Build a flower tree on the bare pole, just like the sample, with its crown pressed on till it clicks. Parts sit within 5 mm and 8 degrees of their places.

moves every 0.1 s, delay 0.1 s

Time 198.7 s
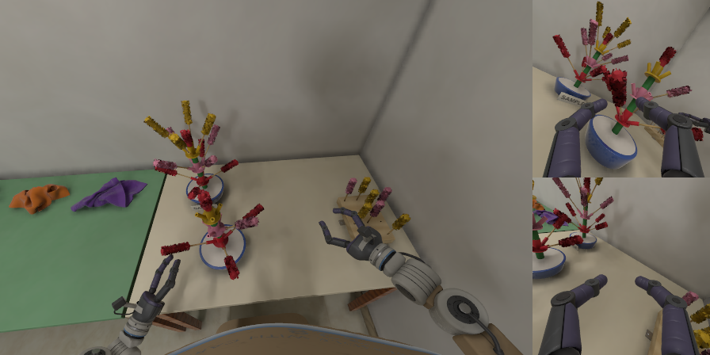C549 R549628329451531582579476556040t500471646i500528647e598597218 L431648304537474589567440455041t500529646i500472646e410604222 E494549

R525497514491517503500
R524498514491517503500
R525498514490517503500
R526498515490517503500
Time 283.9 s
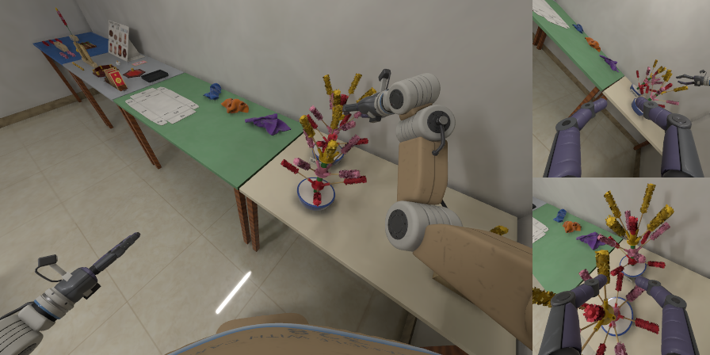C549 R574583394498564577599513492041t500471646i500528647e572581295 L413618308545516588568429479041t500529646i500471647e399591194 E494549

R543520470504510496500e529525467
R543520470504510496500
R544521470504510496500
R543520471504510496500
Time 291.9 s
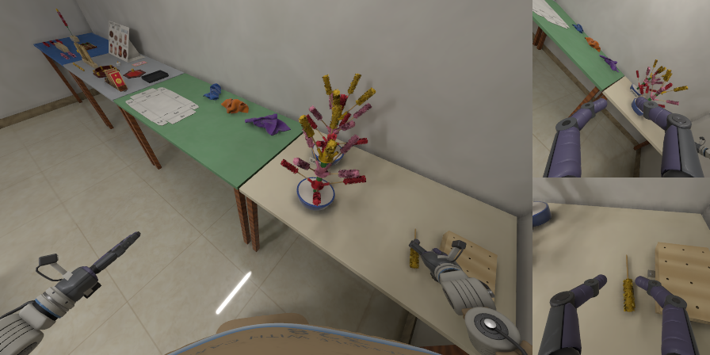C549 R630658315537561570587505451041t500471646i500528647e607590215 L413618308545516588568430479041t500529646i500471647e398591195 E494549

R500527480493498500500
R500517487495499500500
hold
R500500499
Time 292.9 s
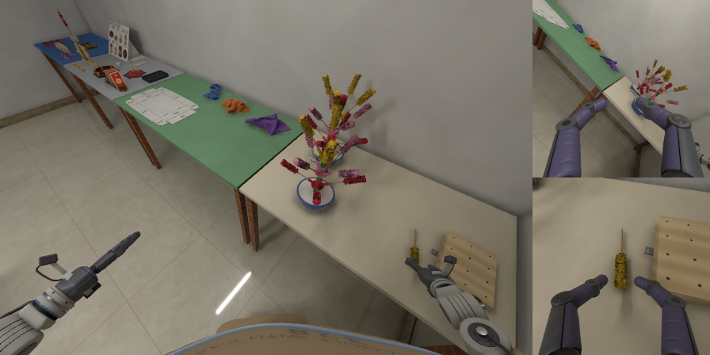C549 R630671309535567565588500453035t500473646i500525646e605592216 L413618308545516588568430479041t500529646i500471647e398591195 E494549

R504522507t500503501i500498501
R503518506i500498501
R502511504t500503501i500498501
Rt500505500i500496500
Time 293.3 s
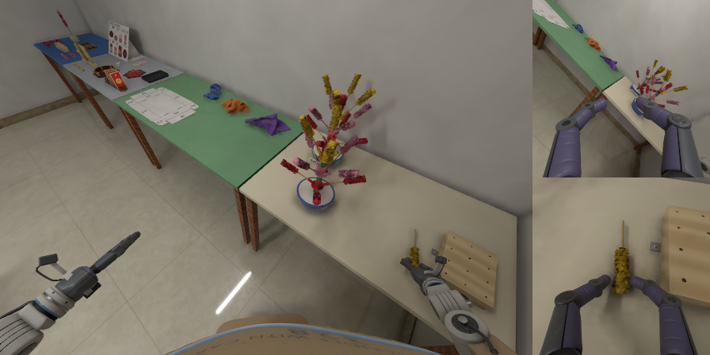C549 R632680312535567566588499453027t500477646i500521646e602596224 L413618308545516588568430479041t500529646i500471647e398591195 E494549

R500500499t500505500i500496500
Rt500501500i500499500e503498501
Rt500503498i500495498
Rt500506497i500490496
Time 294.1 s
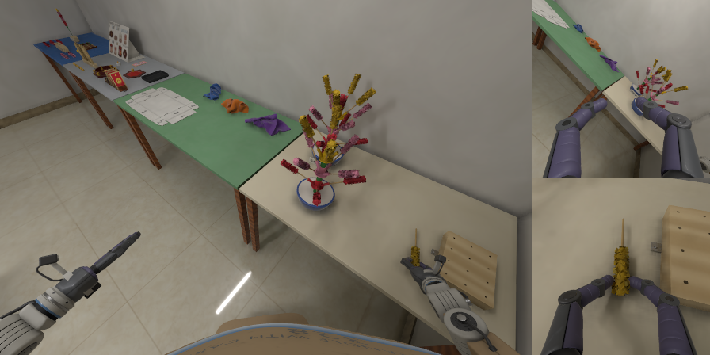C549 R632679312535567566588499453019t500481645i500517646e603595223 L413618308545516588568430479041t500529646i500471647e398591195 E494549

R496468508503493491500
R495473512504490488500
R495478514504488486500
R495479515504487486500e508496503
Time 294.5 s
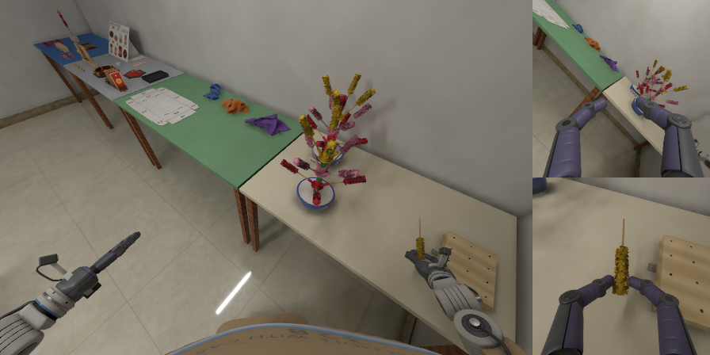C549 R631666316536561571592491462017t500482645i500516645e606592219 L413618308545516588568430479041t500529646i500471647e398591195 E494549

R495480514505488486500e508496504
R494480514505488486500
R495480514504488486500
R495480514504488486500
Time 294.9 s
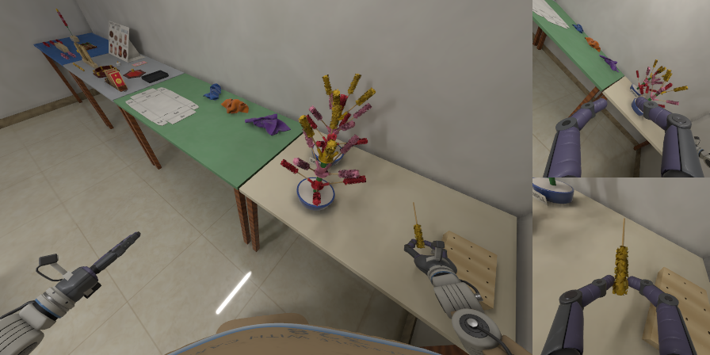C549 R628657322533549581594473478016t500483645i500515645e609591221 L413618308545516588568430479041t500529646i500471647e398591195 E494549

R495480514505488486500
R495481513505488486500t500507497i500490497
R495480514504487485500
R495480514504487486500
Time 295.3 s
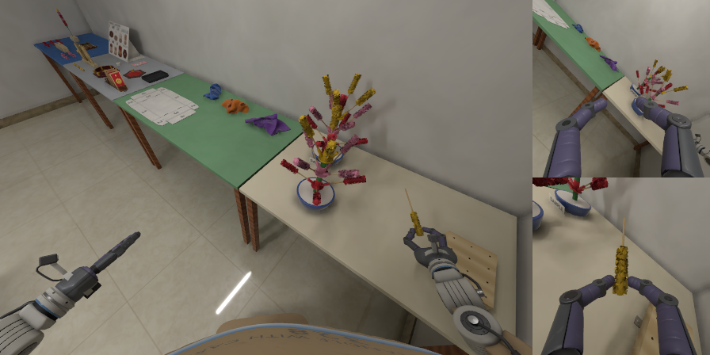C549 R626649329527537589589454492016t500483645i500515645e612589223 L413618308545516588568430479041t500529646i500471647e398591195 E494549

R495480514504488486500
R496480514505488486500
R495480514505487486500
R495480514504487486500
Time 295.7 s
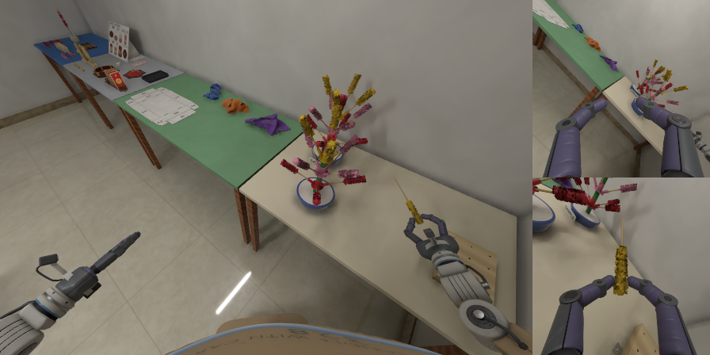C549 R624641335517527595577437504015t500483645i500515645e616587226 L413618308545516588568430479041t500529646i500471647e398591195 E494549

R495479514504488485500
R495479514504488485500
R495480514505488486500
R495480513505488486500
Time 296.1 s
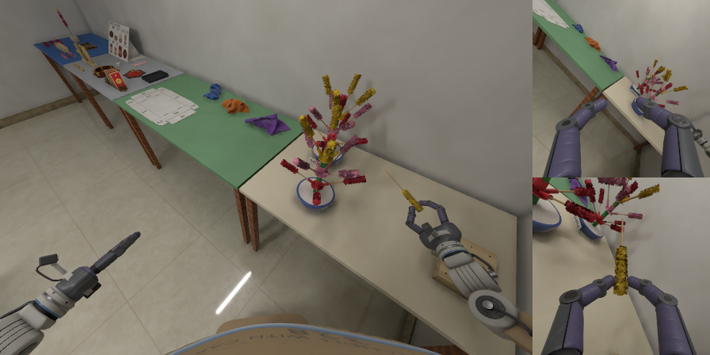C549 R621632342505519598560421512015t500483645i500515645e621583230 L413618308545516588568430479041t500529646i500471647e398591195 E494549

R494479513504488485500
R493479513504488485500
R493480513504488486500
R493480513505488485500
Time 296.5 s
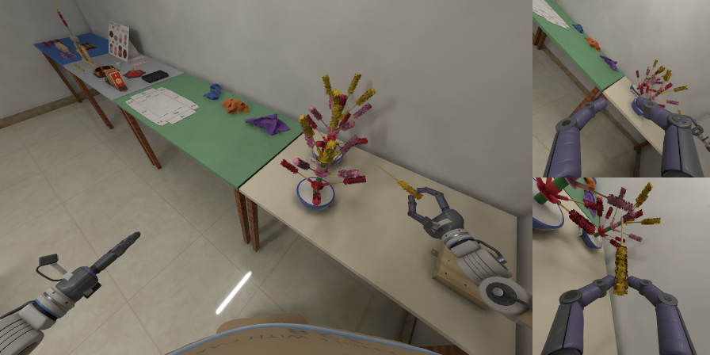C549 R619624347491513599539409516015t500483645i500515645e626578235 L413618308545516588568430479041t500529646i500471647e398591195 E494549

R493480512505489485500
R493479512505489485500
R492480512504489486500
R492480512504489485500
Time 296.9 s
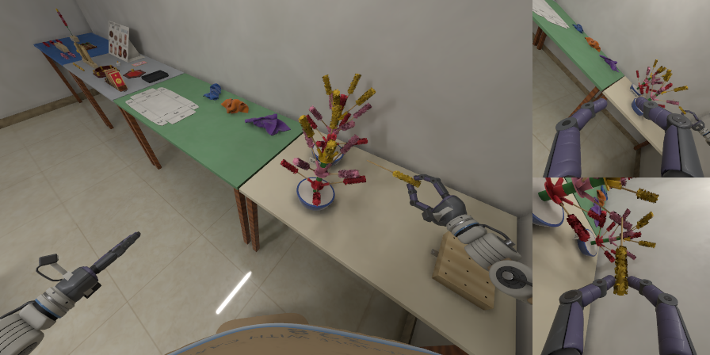C549 R615616353477510597516402514015t500484645i500515645e630573241 L413618308545516588568430479041t500529646i500471647e398591195 E494549

R491480512505489485500
R491479511505489484500
R491480510505489485500
R490480510505489485500
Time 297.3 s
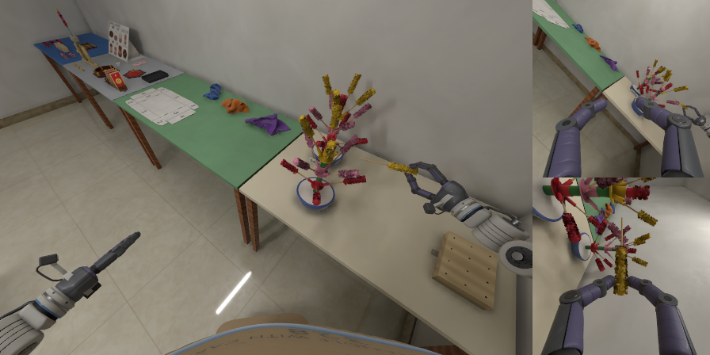C549 R612608359464511593492401508015t500484645i500515645e633567247 L413618308545516588568430479041t500529646i500471647e398591195 E494549

R492485507504492488500
R496492502
hold
hold
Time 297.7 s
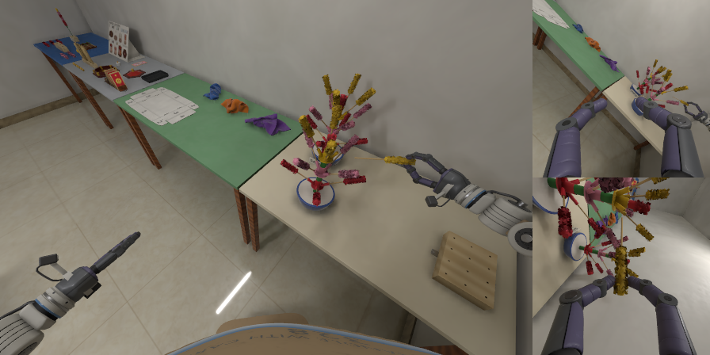C549 R609603362456512589475403501015t500484645i500515645e635563250 L413618308545516588568430479041t500529646i500471647e398591195 E494549

hold
hold
R495491504502496494500
R490484508505492487500
R488480510506490484500
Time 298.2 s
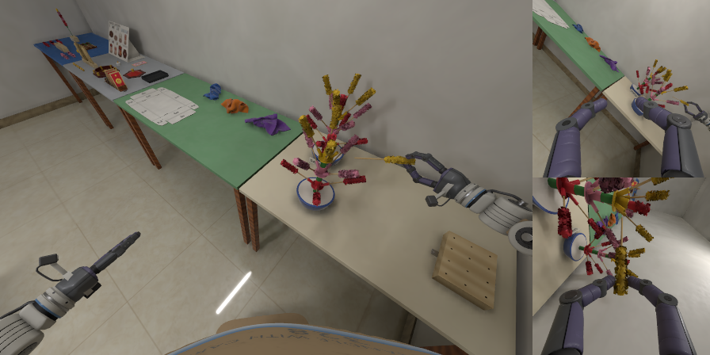C549 R608602363455513588472404500015t500484645i500515645e635562251 L413618308545516588568430479041t500529646i500471647e398591195 E494549

R487480509506490484500
R487481508505490484500
R487481508506490484500
R487481508506491484500
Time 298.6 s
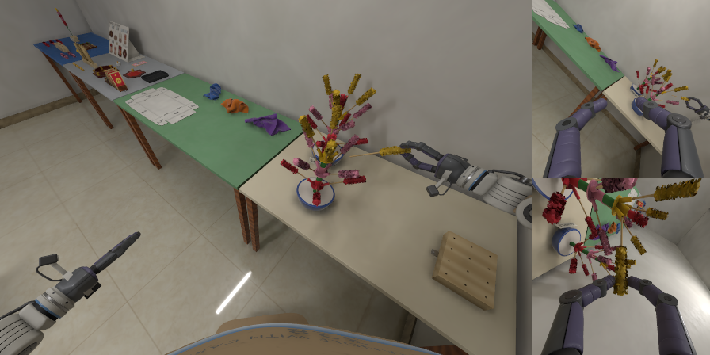C549 R602594367446517582452413487015t500484645i500515645e636557256 L413618308545516588568430479041t500529646i500471647e398591195 E494549

R486481508506491484500
R486481507506491484500
R486481507506491484500
R486481507506490484500
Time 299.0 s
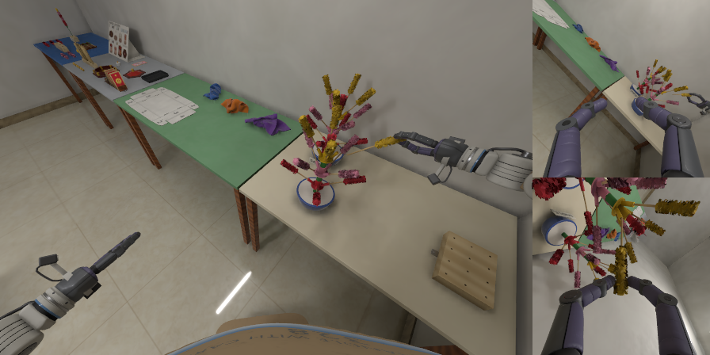C549 R597587371440524576436429472015t500484645i500515645e636553261 L413618308545516588568430479041t500529646i500471647e398591195 E494549

R485481507506490484500
R485482508506491485500
R485483508506491485500
R485486507506492485500
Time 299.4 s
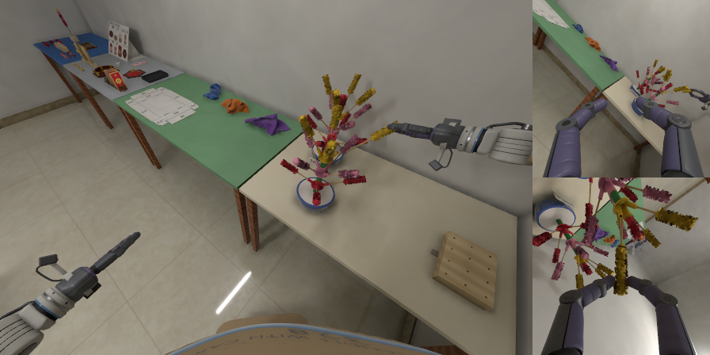C549 R591580374436531570426448457015t500484645i500515645e634550267 L413618308545516588568430479041t500529646i500471647e398591195 E494549

R485490506505493487500
R486496505504494491500t500506499i500489496
R488502504502496494500
R493503501
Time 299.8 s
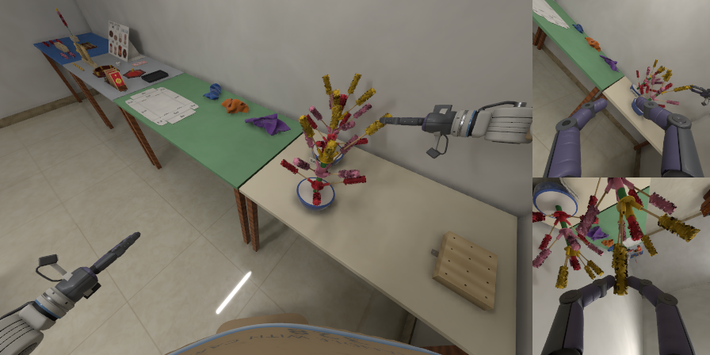C549 R585577377435538566424466445015t500483645i500515645e632548274 L413618308545516588568430479041t500529646i500471647e398591194 E494549

hold
hold
R500498499
Rt500508497i500489496
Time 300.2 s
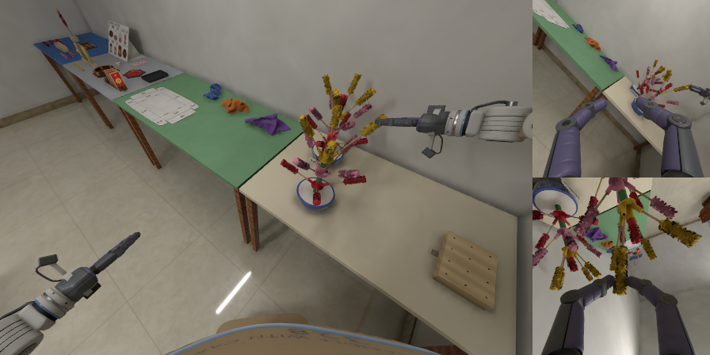C549 R583578378435539565424468444015t500483646i500515645e631549275 L413618308545516588568430479041t500529646i500471647e398591194 E494549

hold
R496500498502501498500
R493502496503502497500
R494502497
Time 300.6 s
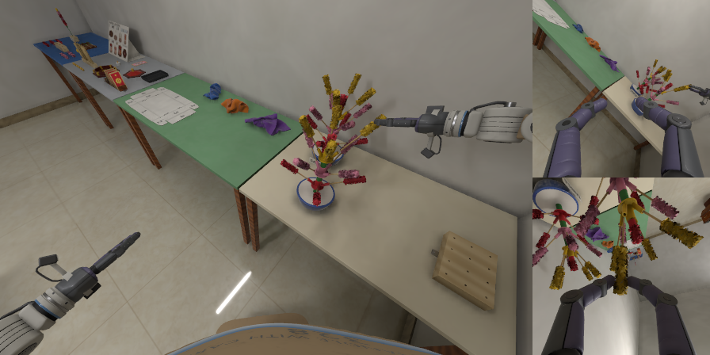C549 R583579378437539567423470444015t500484645i500515645e631549275 L413618308545516588568430479041t500529646i500471647e398591194 E494549

R495503498
R496504500
R496505500
R495506500
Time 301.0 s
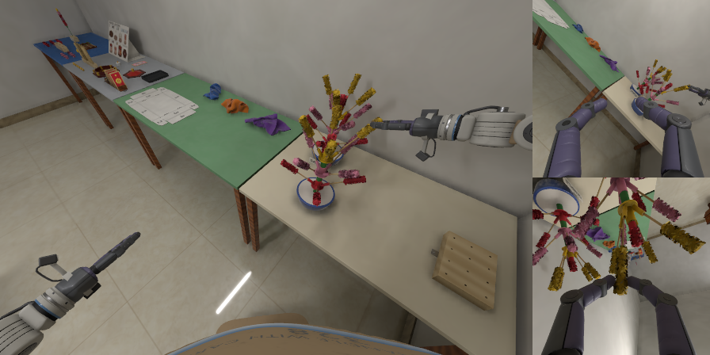C549 R581581378437539567422471444014t500484645i500515645e631550274 L413618308545516588568430479041t500529646i500471647e398591194 E494549

R495507500
R495508500
R494508500
R494507500
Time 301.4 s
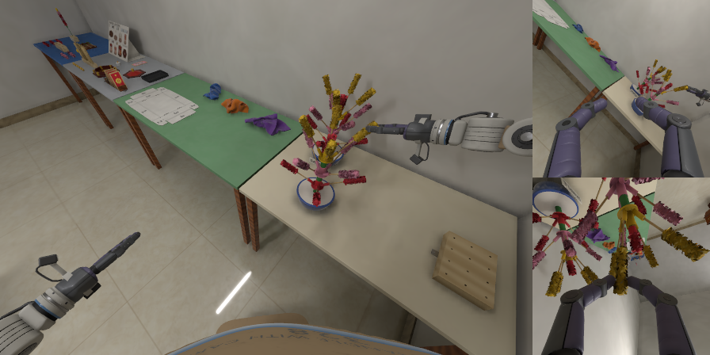C549 R579585379438539567422471445014t500484645i500515645e630552275 L413618308545516588568430479041t500529646i500471647e398591194 E494549

R495506500
R497505500
R498503500
R498500499
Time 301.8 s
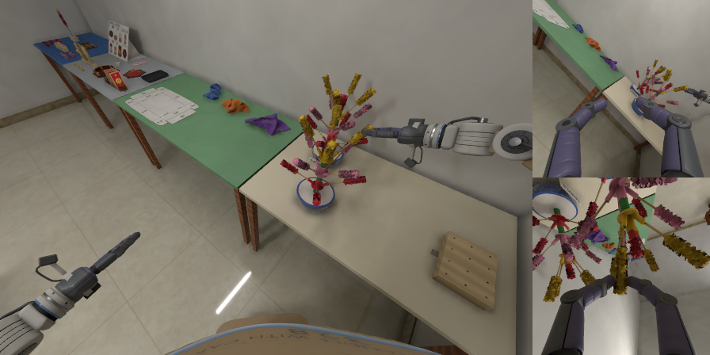C549 R577588379438539567422471445014t500484645i500515645e629554276 L413618308545516588568430479041t500529646i500471647e398591194 E494549

hold
hold
hold
hold
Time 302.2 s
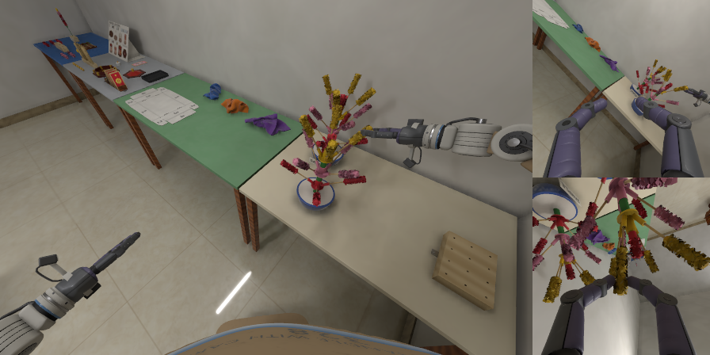C549 R577588379438539567422471445014t500484645i500515645e629554276 L413618308545516588568430479041t500529646i500471647e398591194 E494549

hold
R499498498
hold
hold
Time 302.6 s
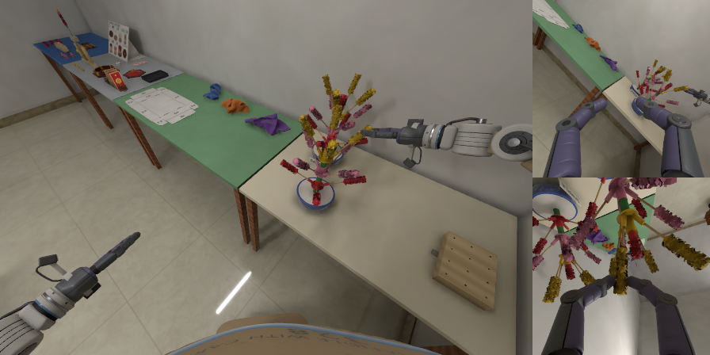C549 R577588379438539567422471445014t500484645i500515645e629554276 L413618308545516588568430479041t500529646i500471647e398591194 E494549

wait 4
Rt500507498
Rt500503499i500495498
Rt500499500i500501500
Rt500498500i500502500
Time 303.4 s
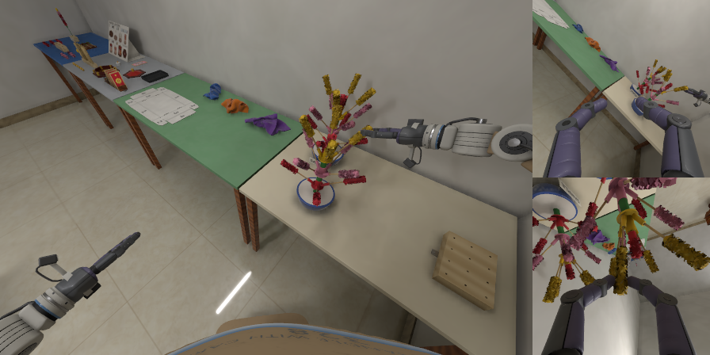C549 R577588379438539567422471445015t500483646i500515645e629554276 L413618308545516588568430479041t500529646i500471647e398591194 E494549

Rt500496500i500504500
Rt500489500i500511500
Rt500489500i500512501
Rt500493500i500509501
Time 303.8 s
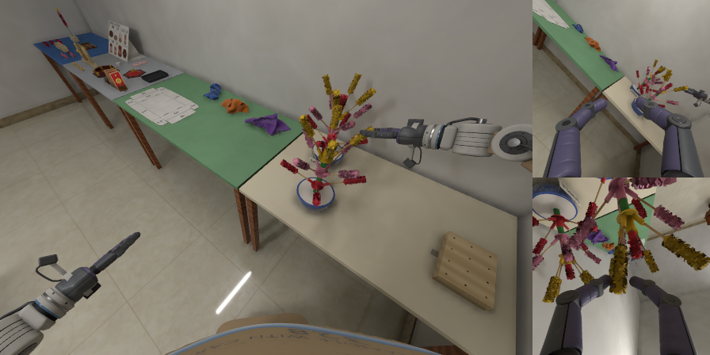C549 R577588379438539567422471445030t500475646i500522646e629554276 L413618308545516588568430479041t500529646i500471647e398591194 E494549

hold
hold
hold
R504494494
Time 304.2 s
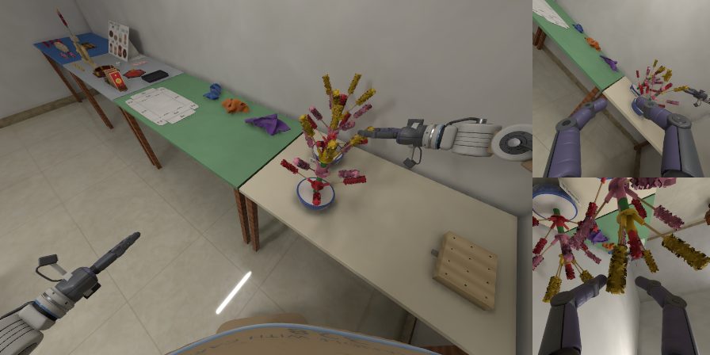C549 R577588379438539567422471445041t500471646i500528647e629554276 L413618308545516588568430479041t500529646i500471647e398591194 E494549

R512488486
R522482477
R529478469
R531477466
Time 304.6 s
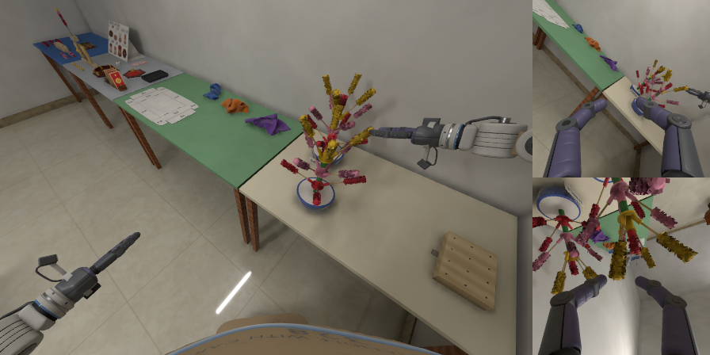C549 R584583372438539568422471445041t500471646i500528647e633550270 L413618308545516588568430479041t500529646i500471647e398591194 E494549

R530479465
R526482470
R521485476
R512490485
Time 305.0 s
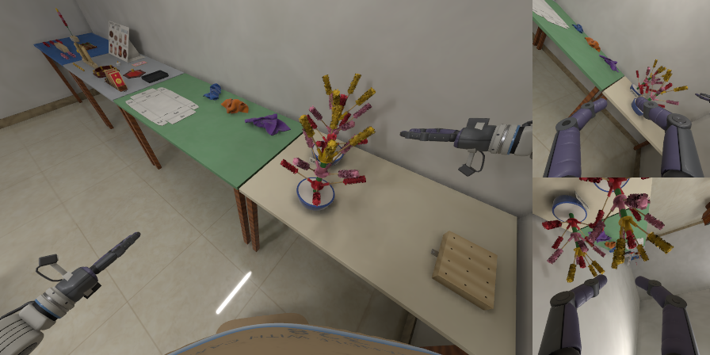C549 R596575359438539568422471445041t500471646i500528647e640537256 L413618308545516588568430478041t500529646i500471647e398591195 E494549

R504495493
hold
hold
hold
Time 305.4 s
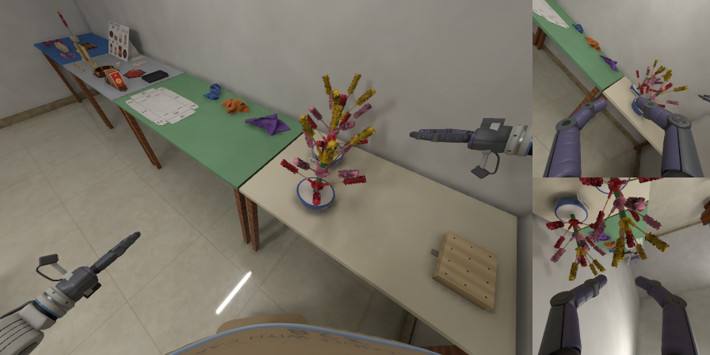C549 R598573357438539567422471445041t500471646i500528647e640532252 L413618308545516588568430479041t500529646i500471647e398591195 E494549

hold
hold
hold
hold
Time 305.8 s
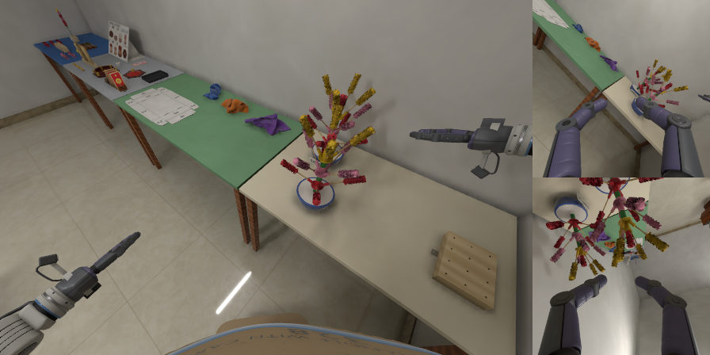C549 R598573357437539567422471445041t500471646i500528647e640532252 L413618308545516588568430479041t500529646i500471647e398591195 E494549

hold
hold
hold
hold
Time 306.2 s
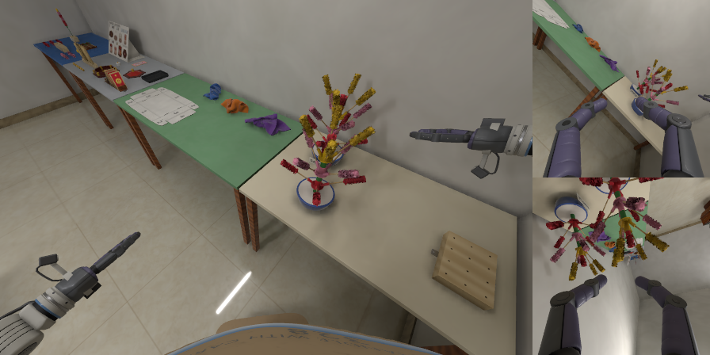C549 R598573357438539567422471445041t500471646i500528647e640532252 L413618308545516588568430479041t500529646i500471647e398591195 E494549

done
